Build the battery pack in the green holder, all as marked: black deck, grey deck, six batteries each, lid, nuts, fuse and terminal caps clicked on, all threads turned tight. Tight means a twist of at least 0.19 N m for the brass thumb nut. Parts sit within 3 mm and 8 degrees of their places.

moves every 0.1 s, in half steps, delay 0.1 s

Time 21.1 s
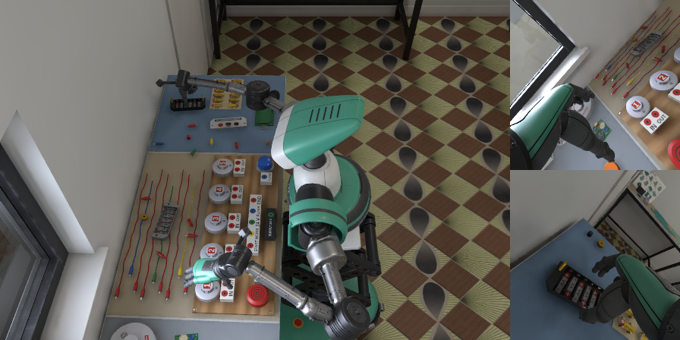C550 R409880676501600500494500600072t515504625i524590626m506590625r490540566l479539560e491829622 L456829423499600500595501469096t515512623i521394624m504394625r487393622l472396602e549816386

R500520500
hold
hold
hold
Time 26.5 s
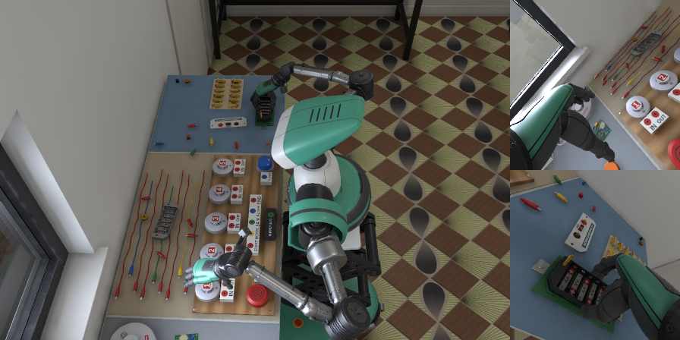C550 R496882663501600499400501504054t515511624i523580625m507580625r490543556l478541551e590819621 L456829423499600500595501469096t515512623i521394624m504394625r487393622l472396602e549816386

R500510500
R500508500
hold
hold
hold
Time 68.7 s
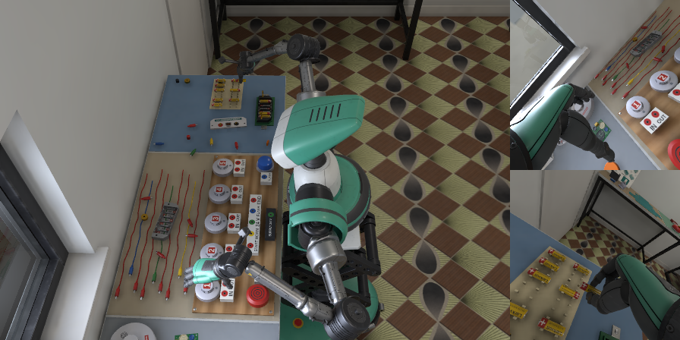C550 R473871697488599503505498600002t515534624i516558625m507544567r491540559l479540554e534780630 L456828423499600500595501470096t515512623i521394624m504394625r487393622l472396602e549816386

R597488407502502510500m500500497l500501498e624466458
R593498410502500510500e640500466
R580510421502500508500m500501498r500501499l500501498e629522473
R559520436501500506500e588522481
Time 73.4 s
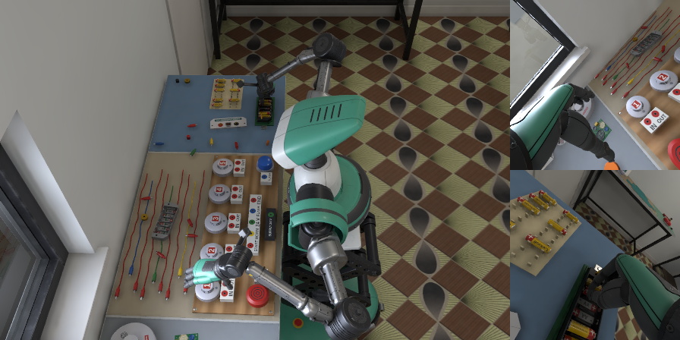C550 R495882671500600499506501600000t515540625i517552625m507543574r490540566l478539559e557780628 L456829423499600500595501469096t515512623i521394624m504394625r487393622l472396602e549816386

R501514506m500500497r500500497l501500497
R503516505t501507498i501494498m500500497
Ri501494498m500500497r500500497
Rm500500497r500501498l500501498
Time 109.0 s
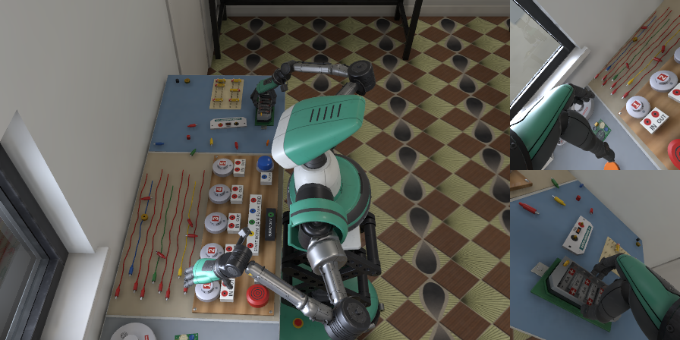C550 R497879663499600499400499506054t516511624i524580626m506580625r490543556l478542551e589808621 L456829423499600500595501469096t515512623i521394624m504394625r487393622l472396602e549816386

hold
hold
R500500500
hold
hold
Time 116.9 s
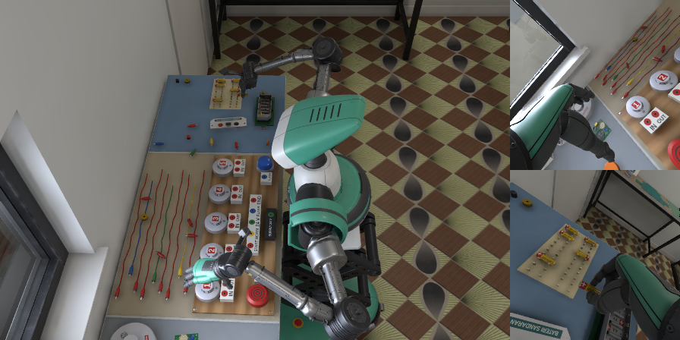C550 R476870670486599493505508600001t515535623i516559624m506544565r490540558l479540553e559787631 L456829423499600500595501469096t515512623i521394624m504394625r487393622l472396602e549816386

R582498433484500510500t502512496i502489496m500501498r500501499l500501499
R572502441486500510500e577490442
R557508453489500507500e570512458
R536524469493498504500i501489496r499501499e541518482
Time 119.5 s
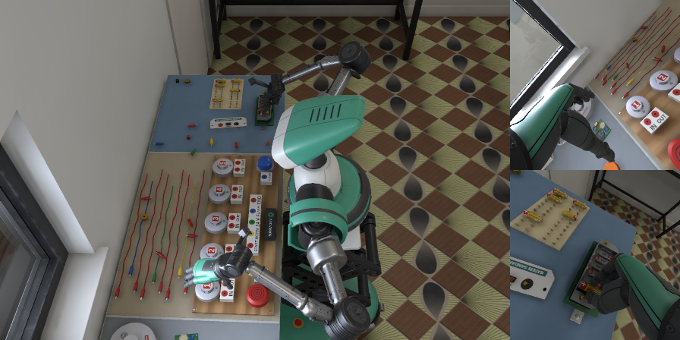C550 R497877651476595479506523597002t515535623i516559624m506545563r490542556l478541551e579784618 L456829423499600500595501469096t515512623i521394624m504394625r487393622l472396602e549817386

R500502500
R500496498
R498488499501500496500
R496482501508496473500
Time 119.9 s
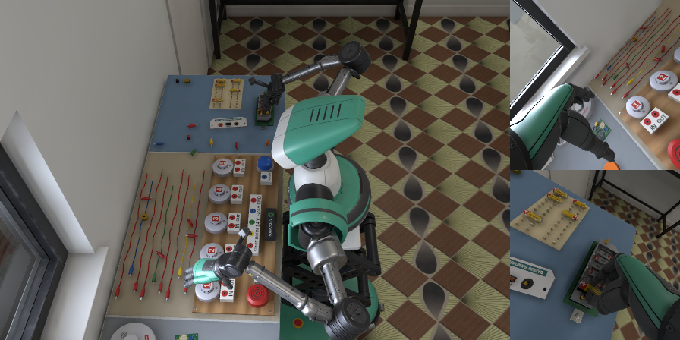C550 R497877651476595479506523597004t515533624i516560625m506545563r490542556l478541551e579784618 L456829423499600500595501469096t515512623i521394624m504394625r487393622l472396602e549817386

R493480504513492454500
R492488502510494463500
R496496501
Ri500499500
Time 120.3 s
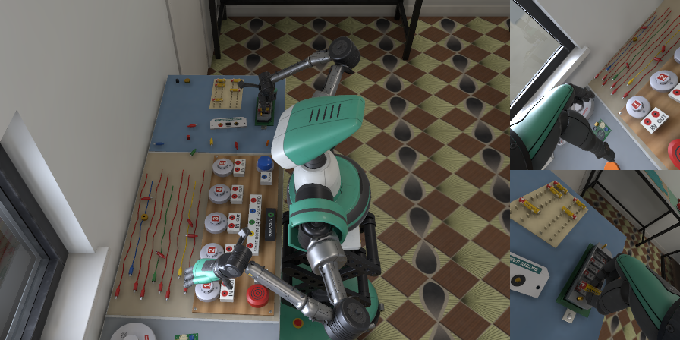C550 R497874652500599485506515599004t515533624i516560625m506545563r490542556l478541551e571782623 L456829423499600500595501469096t515512623i521394624m504394625r487393622l472396602e549817386

hold
hold
Rt500501500i500498499
hold
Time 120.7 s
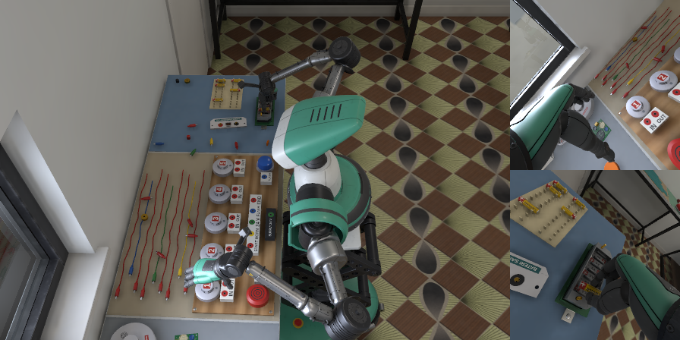C550 R497874652500599485506515599004t515533624i516560625m506545563r489542556l478541551e571782623 L456829423499600500595501469096t515512623i521394624m504394625r487393622l472396602e549817386

R502500501498500509500t500499500i500501500m500499512r501498510l501498508
R506502501495502524500t500505499i500497500m500499510r501498509
R510502500494504534500t501510498i502491498m500500505r500500505l501499504
R512504499493506539500t501512496i502488496m500500497r500500497l500500498
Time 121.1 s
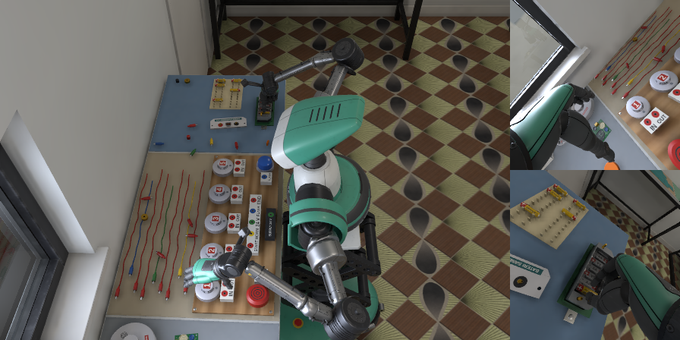C550 R497875651489598483506518598001t515535623i516559625m506543572r490540564l479539558e574782621 L456829423499600500595501469096t515512623i521394624m504394625r487393622l472396602e549817386

R508502500493504531500t501510497i502490497m500500497r500500497l501500497
R504502501496502515500t499497502i499503502m500500504r500500503l500499503
R500500500i499504503
Ri499504501
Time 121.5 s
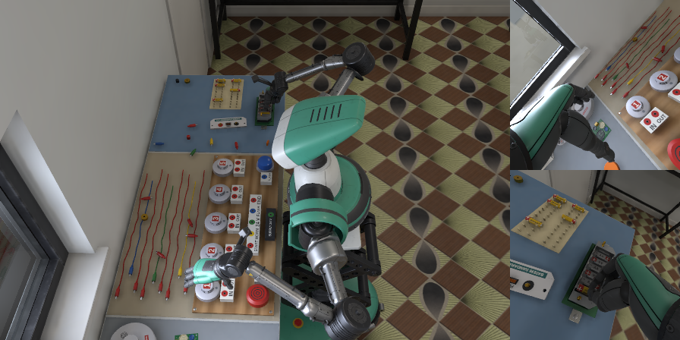C550 R498875651472594479505523597000t516540623i517554624m507543571r490540563l479539558e582783615 L456829423499600500595501469096t515512623i521394624m504394625r487393622l472396602e549817386

Rt500498501i499502501
Rt500501500i500499500
R496482507t500499500i500500501
R486460518502500500500t500496500i500503500
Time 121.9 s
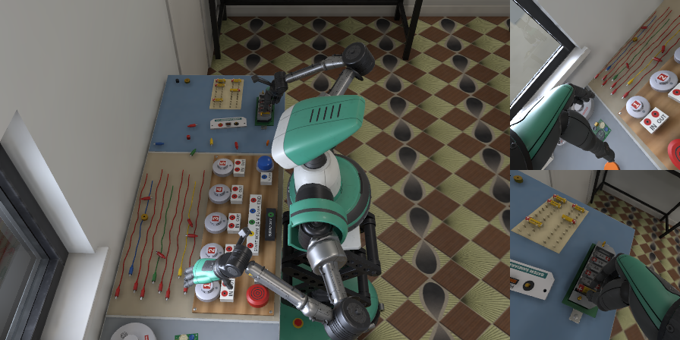C550 R498875651472594479505523597000t515538624i516556625m507544574r490541566l479539560e582783615 L456829423499600500595501469096t515512623i521394624m504394625r487393622l472396602e549817386

R468460545507500496500t500492500i499507500
R444478573511498493500i499507500
R430494593512498491500t500495500
R427500598512500491500
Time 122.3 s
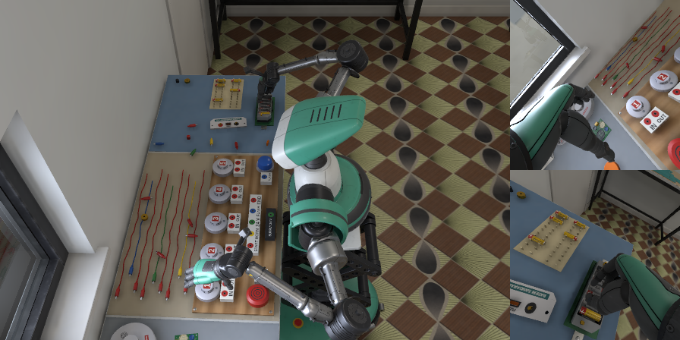C550 R489868663475596484504517598008t515531624i515562625m507544574r490541566l479539560e577783620 L456829423499600500595501470096t515512623i521394624m504394625r487393622l472396602e549817386

R429504597514500490500
R430508595514500490500i500501500
R433526590515500492500
R436548585513500493500
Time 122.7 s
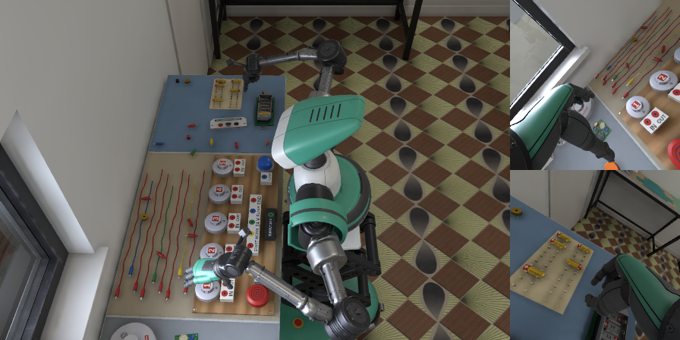C550 R475870683482598493505508600010t515529624i515564626m507544574r490541566l479539560e561792633 L456829423499600500595501469096t515512623i521394624m504394625r487393622l472396602e549817386

R446556575513502493500
R459548559511502495500
R477530534
R493512512504500499500
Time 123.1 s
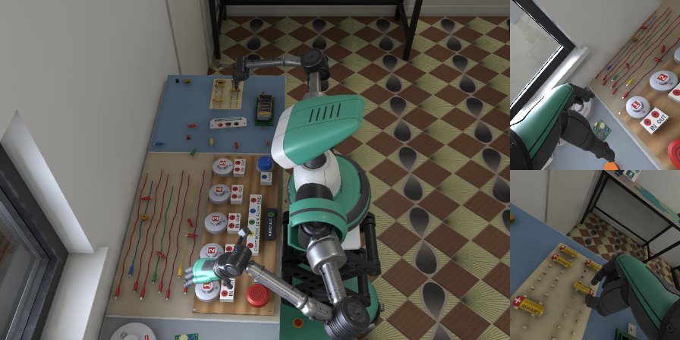C550 R464880698487599499505501600010t515529624i515564626m507544574r490541566l479539560e547807640 L456829423499600500595501469096t515512623i521394624m504394625r487393622l472396602e549817386

hold
hold
hold
hold
R499514502
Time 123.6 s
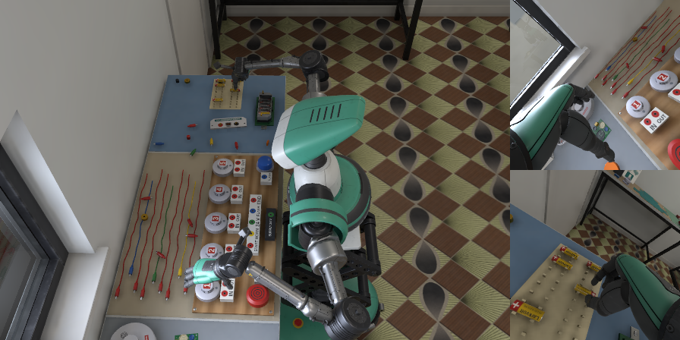C550 R464881698487599500505500600010t515529624i515564626m507544574r490541566l479539560e545809640 L456829423499600500595501469096t515512623i521394624m504394625r487393622l472396602e549817386

R497526503
R498532500
R498526500
R500516500
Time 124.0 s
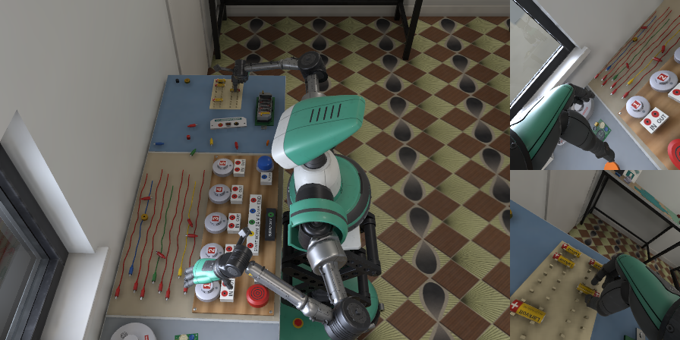C550 R464885698487599500505500600010t515529624i515564626m507544574r490541566l479539560e544811641 L456829423499600500595501469096t515512623i521394624m504394625r487393622l472396602e549817386

hold
hold
Rt500505500i500495500
hold
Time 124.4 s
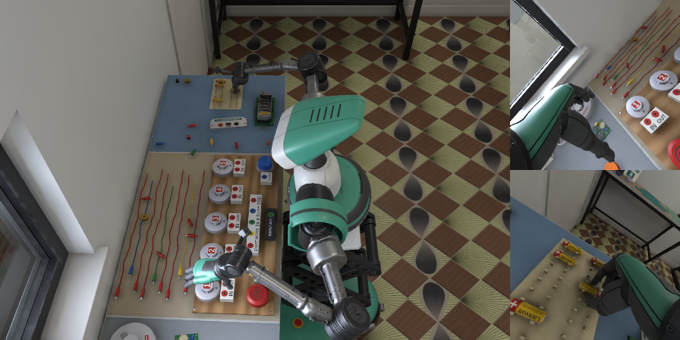C550 R463887698487599500505500600010t515529624i515564626m507544574r490541566l479539560e543811641 L456829423499600500595501469096t515512623i521394624m504394625r487393622l472396602e549817386

Ri500494500
Ri501495500
Rt500504499i501494498l500500499
Rt501510497i502490496m500500497r500500497l501500498
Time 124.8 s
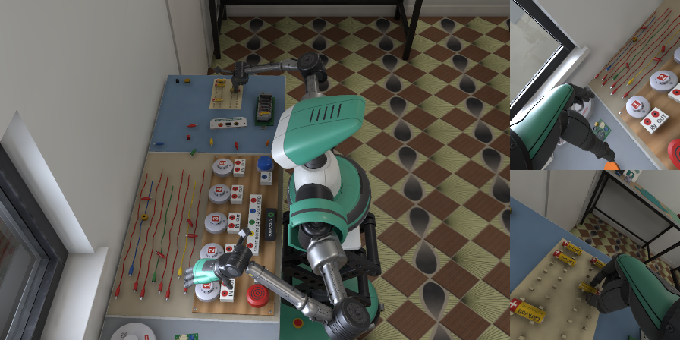C550 R464887698487599501505500600004t515533624i516559626m507544574r490541566l479539560e543811641 L456829423499600500595501469096t515512623i521394624m504394625r487393622l472396602e549817386

Rt501514495i502487494l501500497
Ri502488495m500500497r500500497
R500494500t501514496i502487496m500500497r500500497l501500497
R500480500m500500497r500500497
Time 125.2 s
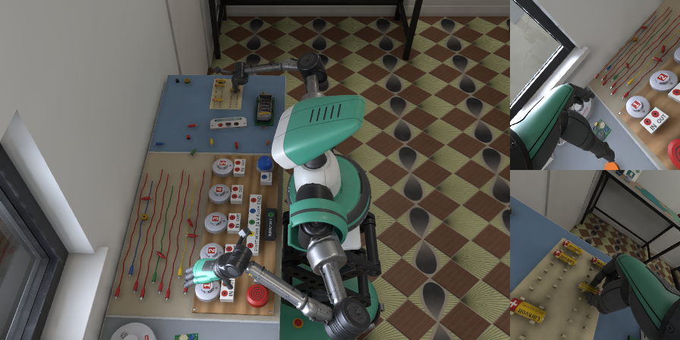C550 R464887698487599500505500600002t515534624i516558625m507544571r490540563l479539557e543811641 L456829423499600500595501469096t515512623i521394624m504394625r487393622l472396602e549817386

R507460496504500499500m500500497l501501498
R521444485508500498500i502487495m500500497r500500497l500500498
R543432467511498495500
R570430448518498489500m500500497r500501497l500500498
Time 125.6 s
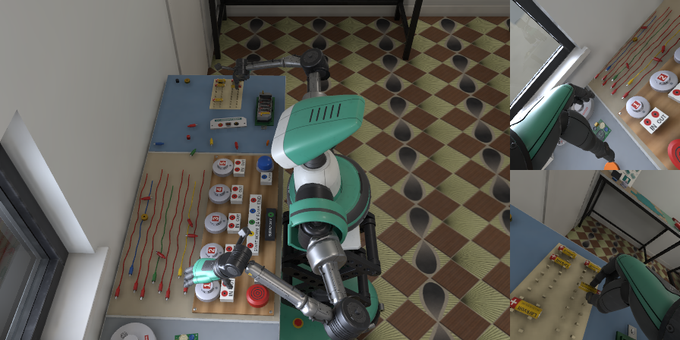C550 R466878696488599504505497600002t515534624i516557625m507544567r490540559l479539554e546807640 L456829423499600500595501469096t515512623i521394624m504394625r487393622l472396602e549817386

R589442435523498486500e568412457
R600466427527498485500t502514495m500500497l500501499e566422451
R598486429525500486500
R588498438522500489500m500501498r499501499l500501499
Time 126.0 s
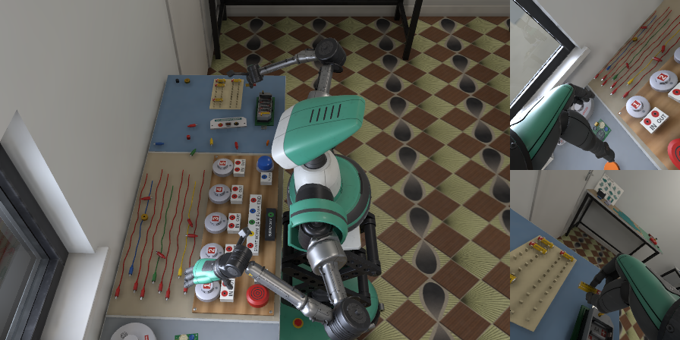C550 R485868683496598522503478598002t515534624i516557625m507544564r491541557l479540552e559789632 L456829423499600500595501469096t515512623i521394624m504394625r487393622l472396602e549817386

R567514453517500492500
R542532471511500493500
R521534485505500495500
R507520494r500501499l500501499
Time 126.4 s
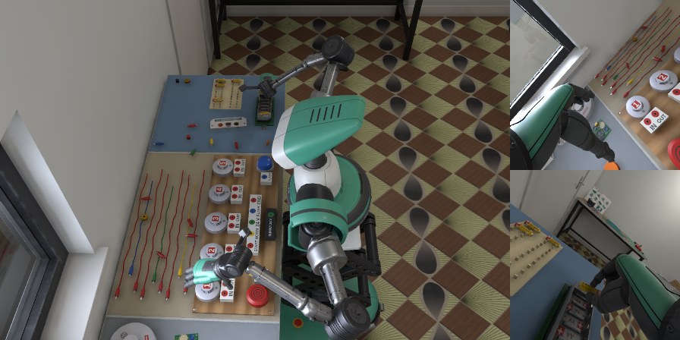C550 R498871675501595532501468595002t515534624i516557625m507545563r490542557l479540552e565782626 L456829423499600500595501469096t515512623i521394624m504394625r487393622l472396602e549817386

R502506500
hold
hold
R502508500500502500500
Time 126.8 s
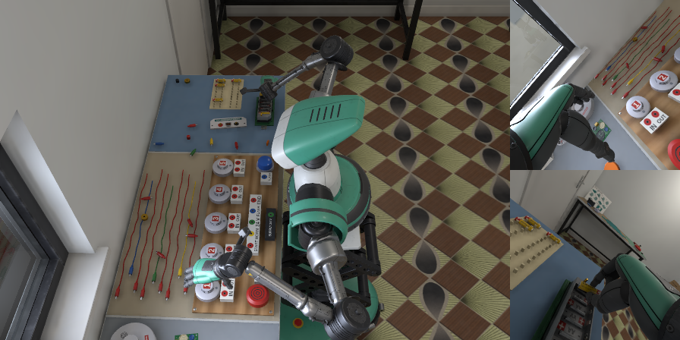C550 R499873675502595533501467595002t515534624i516557625m507545563r490543556l478541551e564783627 L456829423499600500595501469096t515512623i521394624m504394625r487393622l472396602e549817386

R504518501500504502500
R504522501500504502500
R502518500
R502512500
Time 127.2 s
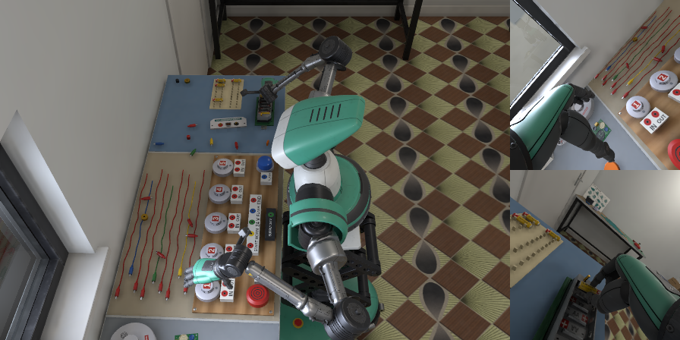C550 R499876675502594533503467594002t515534624i516557625m507545563r490543556l478541551e563784628 L456829423499600500595501469096t515512623i521394624m504394625r487393622l472396602e549817386

hold
hold
Rt502511497i502491497
R498502499t501504499i501497499
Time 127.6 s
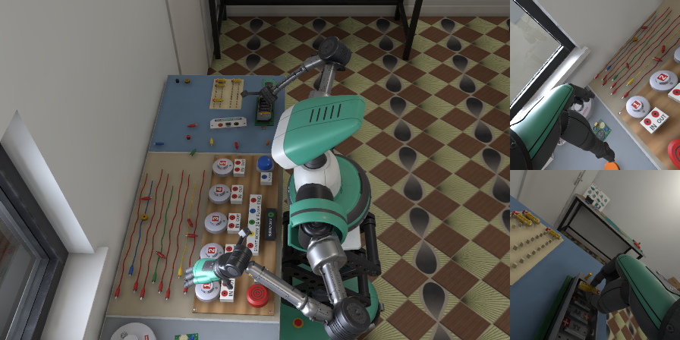C550 R499877675502594533503467594002t515534624i516558625m507545563r490543556l478541551e563785629 L456829423499600500595501469096t515512623i521394624m504394625r487393622l472396602e549817386

R498500499t500499500i500501500
R500498500t500499500
R500492500t500498500i500501500
R500486502496500501500t500498500i500502500
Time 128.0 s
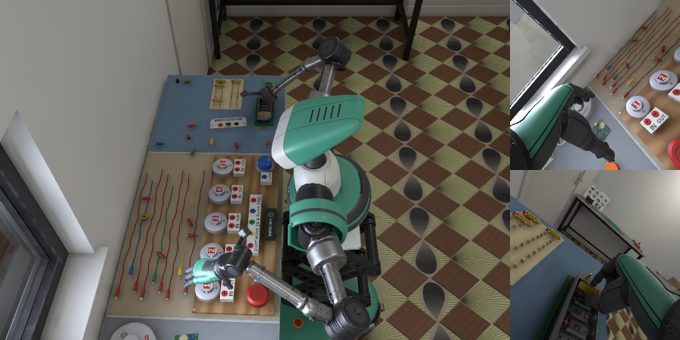C550 R499877675502594533503467594005t515532624i516559625m507545563r490543556l478541551e563785629 L456829423499600500595501469096t515512623i521394624m504394625r487393622l472396602e549817386

R499482506478502501500t500497500i499503500
R500482508462504503500t500498500i499503500m500499503r500499502l500499501
R498486507470502503500t500499500i499503500r500499504l500499503
Rm500499507r500497505l501498506
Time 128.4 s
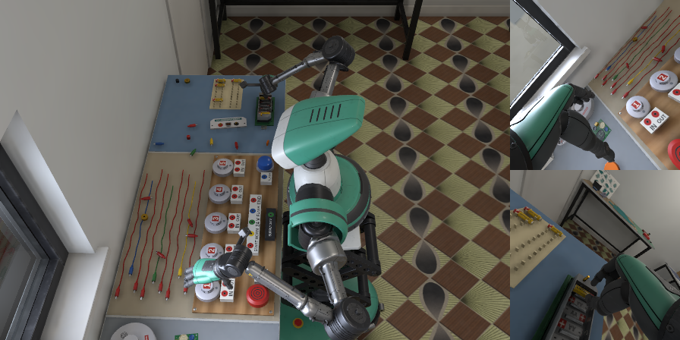C550 R499874675501599516505484599009t515530624i515562625m507545564r490542557l478541551e566783626 L456829423499600500595501469096t515512623i521394624m504394625r487393622l472396602e549817386

R498498500r500499506l500500504
Rm499500503l500500502
Rm499500502r500500504l500500502
Rm500500502r500500502
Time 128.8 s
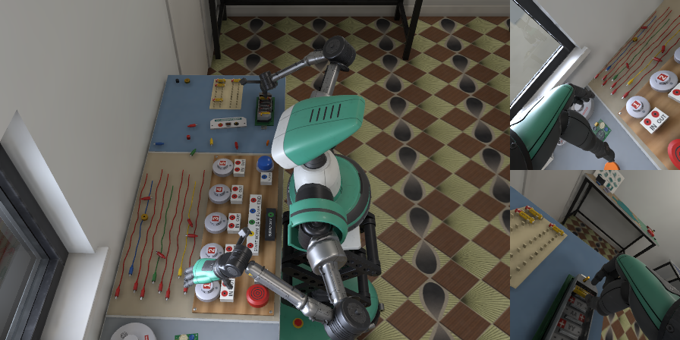C550 R499874676501599514505486599010t515529624i515564625m506544570r490541564l478540556e566782626 L456829423499600500595501469096t515512623i521394624m504394625r487393622l472396602e549817386

Rm500500502r500500502
R501500498m500500502l501500502
Rm500500502r500500501
Rm500500502
Rm500500502
hold
R491488506
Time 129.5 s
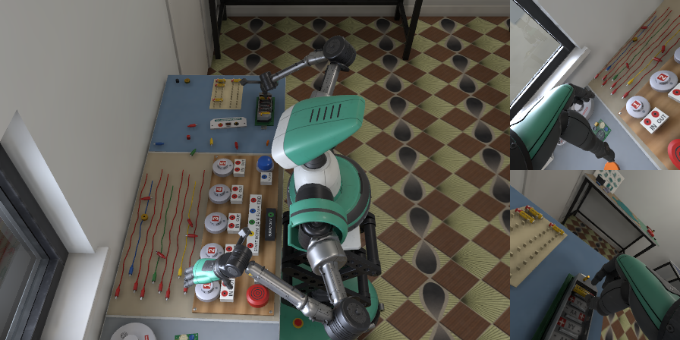C550 R499874675501599514505486599009t515529624i515564626m506543573r490540566l479540559e566782625 L456829423499600500595501469096t515512623i521394624m504394625r487393622l472396602e549817386

R477466514499500502500
R450462531497500503500
R418478551495500503500
R396496564491500504500
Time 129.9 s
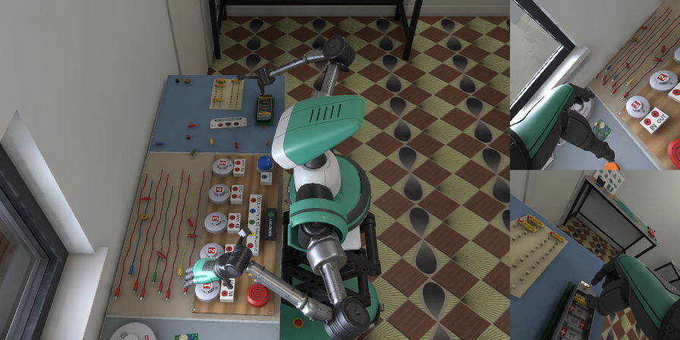C550 R494869678500599513505487599009t515529624i515564625m506543574r490540566l479540559e565783627 L456829423499600500595501469096t515512623i521394624m504394625r487393622l472396602e549817386

R391502568491500506500
R391502568493500506500
R393504567493498506500
R397520566493500506500
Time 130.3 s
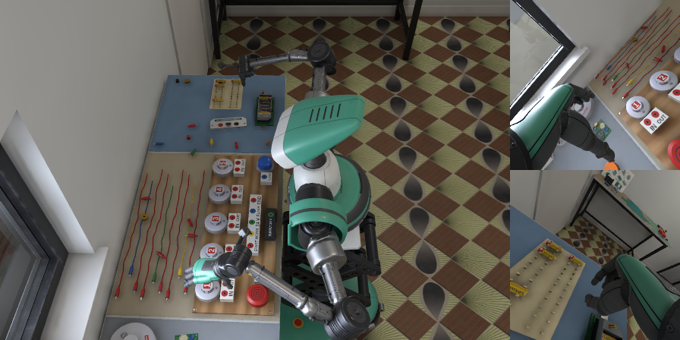C550 R471868692497600507506494600009t515530624i515564625m506543574r490540566l479540559e550799638 L456829423499600500595501469096t515512623i521394624m504394625r487393622l472396602e549817386

R404546564495500505500
R419564555495502505500
R432558543
R453538526500500502500
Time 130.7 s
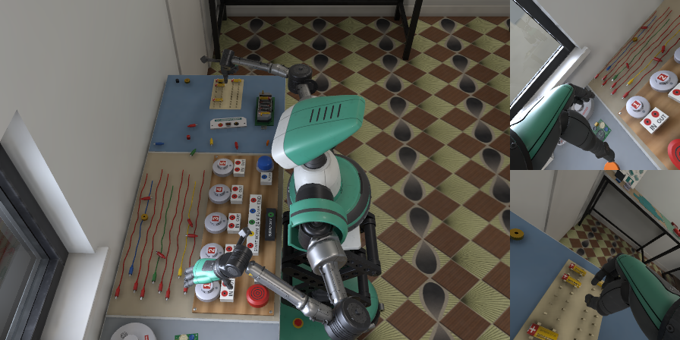C550 R451876704493600500505500600009t515530624i515564625m506543574r490540566l479540559e530828640 L456829423499600500595501469096t515512623i521394624m504394625r487393622l472396602e549817386

R478516510
hold
hold
hold
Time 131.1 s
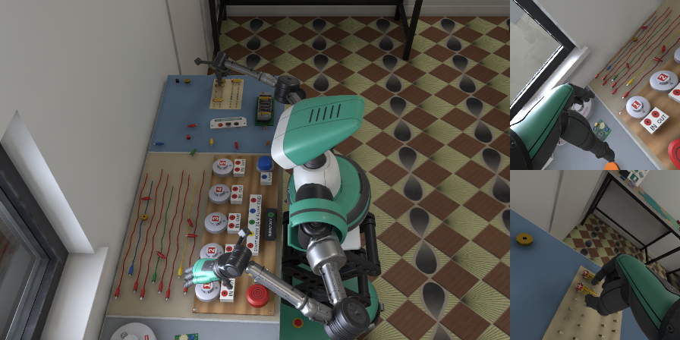C550 R445881708493600500505500600009t515530624i515564625m506543574r490540566l479540559e520835637 L456829423499600500595501469096t515512623i521394624m504394625r487393622l472396602e549817386

R497510503
R495522503502500501500
R496528501
R500524500
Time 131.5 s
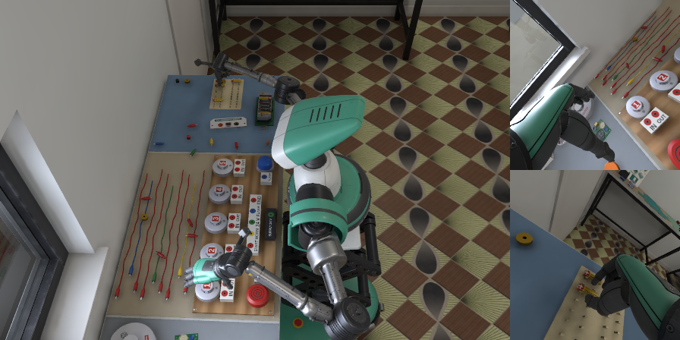C550 R444883708492600501505500600009t515530624i515564625m506543574r490540566l479540559e520836637 L456829423499600500595501469096t515512623i521394624m504394625r487393622l472396602e549817386

hold
R500504500
hold
hold
hold
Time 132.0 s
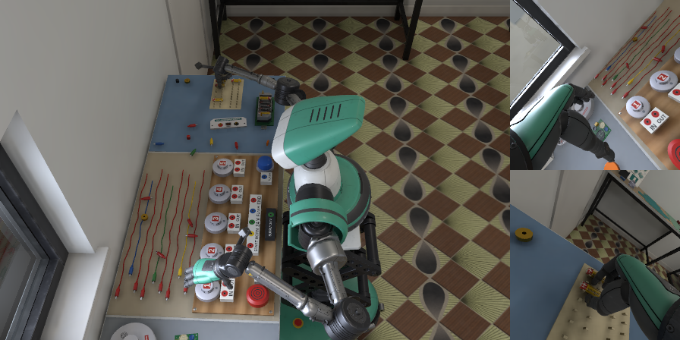C550 R444886708492600501505499600009t515530624i515564625m506543574r490540566l479540559e520837636 L456829423499600500595501469096t515512623i521394624m504394625r487393622l472396602e549817386

hold
R500500500t500505500i501495500
hold
Ri501495500
Ri500495500
Rt500504498i500495498m500500499
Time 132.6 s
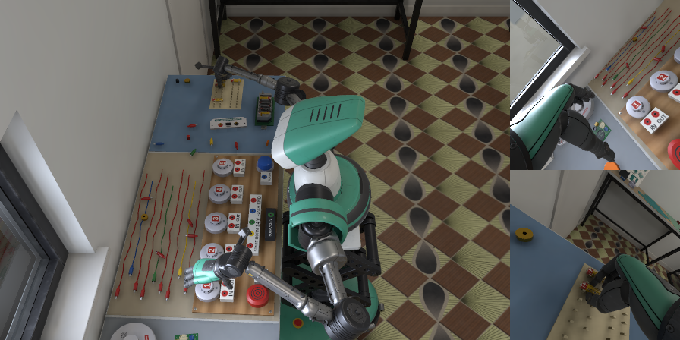C550 R444886708492600501505499600004t515533625i516560626m506543574r490540566l479540559e520837636 L456829423499600500595501469096t515512623i521394624m504394625r487393622l472396602e549817386

Rt501510497i501490496m500500497r500500497l500500498
Rt501515495i502487494
Ri502488496m500500497r500500497l501500497
R500492500m500500497r500500497
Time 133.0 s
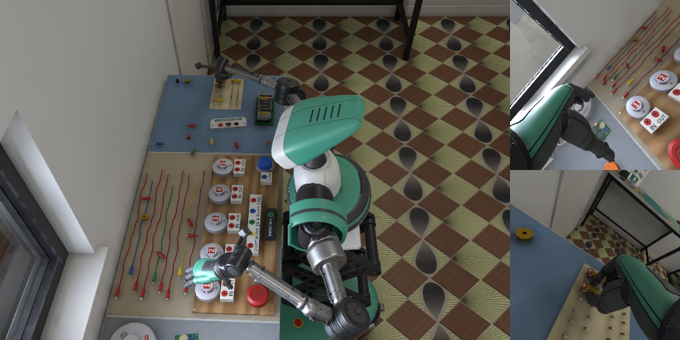C550 R444886708492600501505499600002t515534624i516558625m506544572r490540563l479540557e520837636 L456829423499600500595501469096t515512623i521394624m504394625r487393622l472396602e549817386

R500480500m500500497l501501498
R503464497500492500500t502513496m500500497r500500497l500500498
R512452489500480502500
R524448480501462504500m500500497r500500497l500500498
